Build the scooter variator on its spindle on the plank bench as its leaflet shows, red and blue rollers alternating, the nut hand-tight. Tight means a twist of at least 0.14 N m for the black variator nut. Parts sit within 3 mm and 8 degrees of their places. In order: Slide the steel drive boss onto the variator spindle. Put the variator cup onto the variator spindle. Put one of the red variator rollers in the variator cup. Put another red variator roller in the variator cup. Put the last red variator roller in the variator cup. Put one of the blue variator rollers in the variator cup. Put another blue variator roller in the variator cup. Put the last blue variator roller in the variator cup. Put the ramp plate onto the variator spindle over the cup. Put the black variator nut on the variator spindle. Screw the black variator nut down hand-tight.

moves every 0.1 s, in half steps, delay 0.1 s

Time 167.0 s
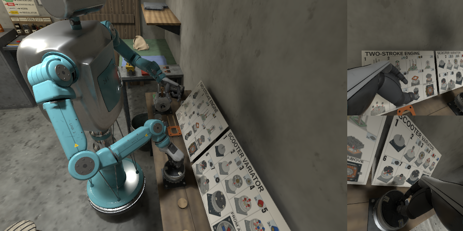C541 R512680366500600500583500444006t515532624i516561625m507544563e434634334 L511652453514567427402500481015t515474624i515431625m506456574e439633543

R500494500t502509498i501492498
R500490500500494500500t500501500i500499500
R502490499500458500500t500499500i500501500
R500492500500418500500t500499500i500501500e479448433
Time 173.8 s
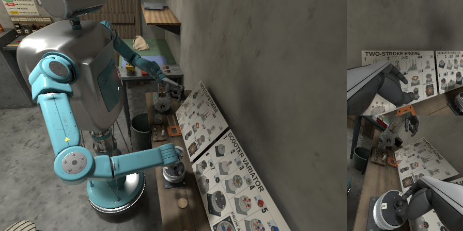C541 R512678366500600500535500594011t515528624i515566626m507542571e444613321 L511652453514567427402500481015t515474624i515431625m506456574e439633543

R501504502500394500500m500501502
R499504503501392502500
R498504501498392501500
R500504500496392500500m499501501
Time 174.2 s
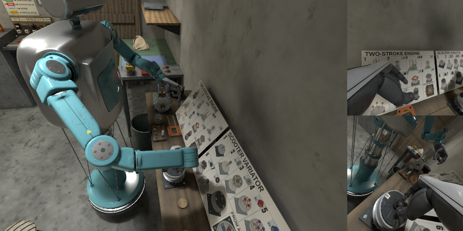C541 R512679366500600501461499592012t515528624i515566626m507543573e461613337 L511652453514567427402500481015t515474624i515431625m506456574e439633543

R500504500496400502500
R500502500496434502500
hold
R498500496
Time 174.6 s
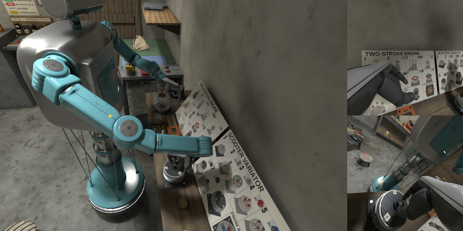C541 R513679367500600500417500556012t515528624i515566626m506544574e470610350 L511652453514567427402500481015t515474624i515431625m506456574e439633543

hold
hold
R501506502500500500500t500505500i500494500
R500510500
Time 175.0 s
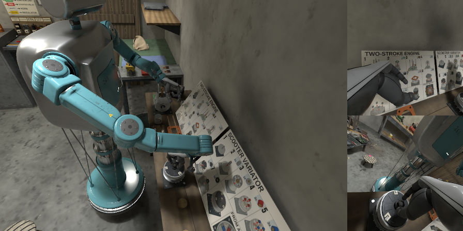C541 R512679366500600500417500556012t515528624i515566626m506544574e470610350 L511652453514567427402500481015t515474624i515431625m506456574e439633543

Rt500505500i500494500
R499504498500506500500t500501499i500497499
R500502500500542500500t501506498i501491497m500500499e479504461
R500502500500580500500t502512496i502486495m500500497
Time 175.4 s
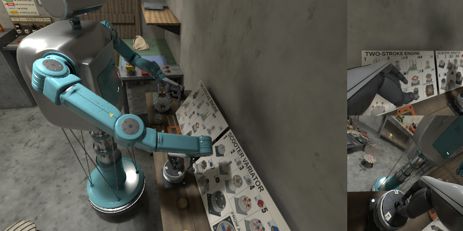C541 R512680366500600500424500565007t515531624i515562626m506544574e468611348 L511652453514567427402500481015t515474624i515431625m506456574e439633543

R499502498500600500500t502516495i503483494
R501500497500606500500m500500497
R501500497500608500500m500500497e414512412
R501500497502606499500m500500497
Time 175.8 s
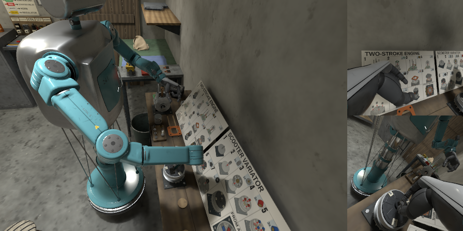C541 R512681366500600499477501597005t515532624i516561625m506544571e453614330 L511652453514567427402500481015t515474624i515431625m506456574e439633543

R499500498502606499500m500500497
R499500498502604499500
R499500498502596499500m500500497
R499500498502586499500
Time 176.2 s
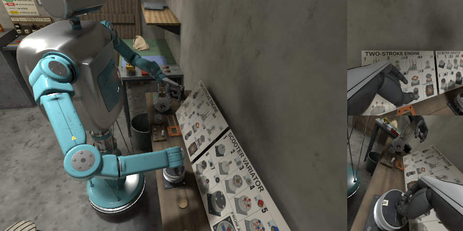C541 R512681366499600499549501587005t515532624i516561625m506544568e439613318 L511652453514567427402500481015t515474624i515431625m506456574e439633543

R499500498502578499500
R497502499499576498500m500500497
R498502501499580498500
R500502500500586500500
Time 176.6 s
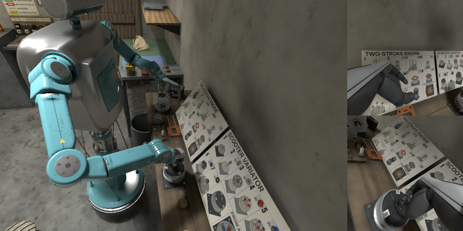C541 R512681366499600500588501548005t515532624i516561625m506544565e433615316 L511652453514567427402500481015t515474624i515431625m506456574e439633543

R500500500500594500500
R500500500499602498500
R500500500499606498500e516564560
R500500500499602498500
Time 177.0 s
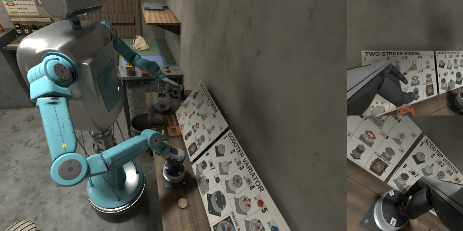C541 R512681366500600501598500482005t515532624i516561625m506544564e432627325 L511652453514567427402500481015t515474624i515431625m506456574e439633543

R500500500498570501500
R500500500498530501500
hold
hold
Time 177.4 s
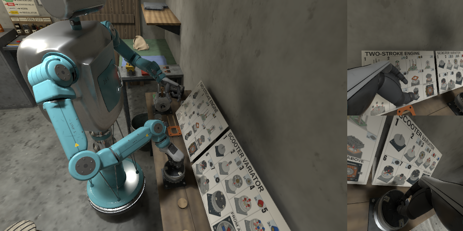C541 R512681366500600501583500444006t515532624i516561625m506544564e435632332 L511652453514567427402500481015t515474624i515431625m506456574e439634543

R500496500t501508498i501491498
R500492500500494500500t500501500i500499500
R502490499500458500500t500499500i500501500
R500492500500418500500t500499500i500501500
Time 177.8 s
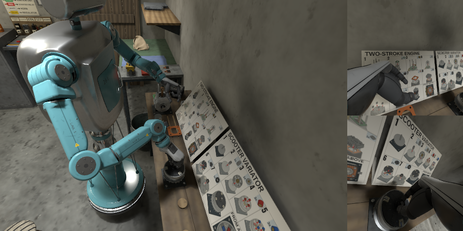C541 R513680366500600500589500454008t515530624i516562626m506544564e434630329 L511652453514567427402500481015t515474624i515431625m506456574e439634543

R499494498500396500500t500498500i500502500e476432428
R497496499500394500500t500498500i500503500
R500496500503398501500
R498496501503406501500
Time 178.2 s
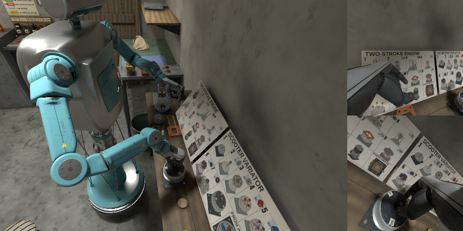C541 R512679366499600499597501526011t515529624i516565626m506544564e432617317 L511652453514567427402500481015t515474624i515431625m506456574e439633543

R502496499502416499500
R502498499502424499500m500500502
R502498499502426499500i499501500m500499507
R500498500502424499500t500499500m500500506
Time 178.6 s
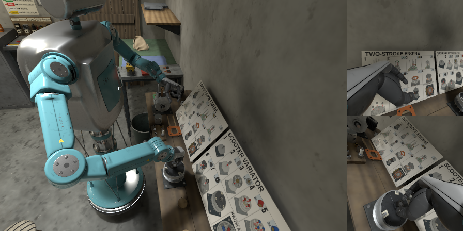C541 R512678366500600500568500573011t515528624i516566626m506544566e436611316 L511652453514567427402500481015t515474624i515431625m506456574e439633543

R500500500500414500500m500500503
R501500502500402500500m500500502
R501500502501396502500m500500502
R501502502501394502500t501500500
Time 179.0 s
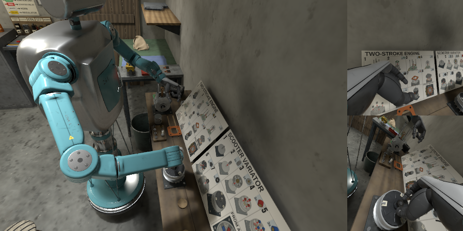C541 R512678366500600500508500600012t514527624i515567626m506543570e448613324 L511652453514567427402500481015t515474624i515431625m506456574e439633543

R501504502500392500500m500500502
R501504502500392500500m500500502
R498504501498392501500m500500502
R500502500496398500500m500500502
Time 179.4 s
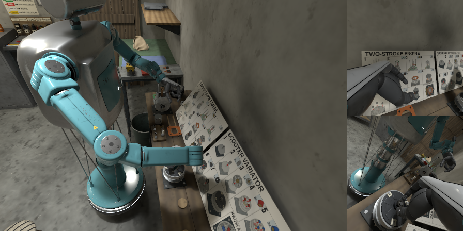C541 R513679366500600502444499583012t515527624i515567626m506543572e465611342 L511652453514567427402500481015t515474624i515431625m506456574e439633543

R500500500496434500500m500500502
hold
R498502496
R499502498498498501500
